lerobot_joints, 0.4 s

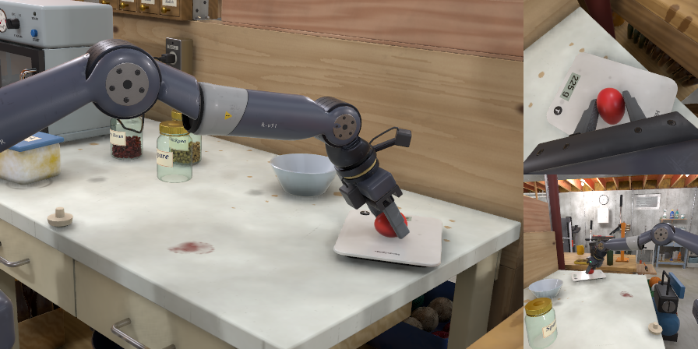R joints -73 77 21 0 48 0, 292 771 40, 16 54 -82, 96 -29 0, 45. Torso joints 431. Camera 1008 -115 455, -74 61 -29, 63 78 4
{"j1.pos": -73.2, "j2.pos": 76.6, "j3.pos": 21.1, "j4.pos": 0.2, "j5.pos": 47.6, "j6.pos": -0.3, "grip.pos": 41, "t1.pos": 431.4}

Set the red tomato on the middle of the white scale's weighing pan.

{"j1.pos": -73.2, "j2.pos": 76.7, "j3.pos": 20.9, "j4.pos": 0.2, "j5.pos": 47.7, "j6.pos": -0.3, "grip.pos": 61, "t1.pos": 431.4}
